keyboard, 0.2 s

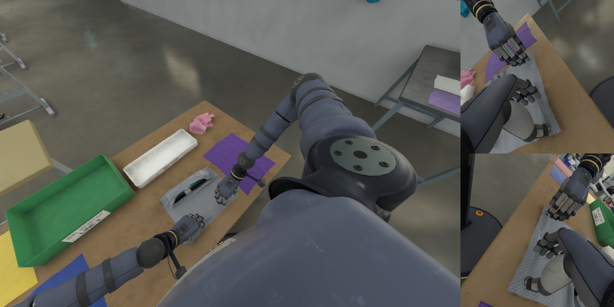R -4 710 232, -2 100 -2, -72 -2 -69, 49, tips 15 15 124, 21 79 125, 4 79 125, -12 80 122, -27 82 109. L -145 711 85, 1 100 2, -64 2 -77, 49, tips 15 -15 124, 21 -79 126, 4 -79 126, -13 -79 121, -27 -82 109. Base. Head -40 56. Camera 750, 0 83 56, 100 0 0

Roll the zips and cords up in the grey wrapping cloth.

R> d3 f8 w1 L> d2 f10 w1 z2
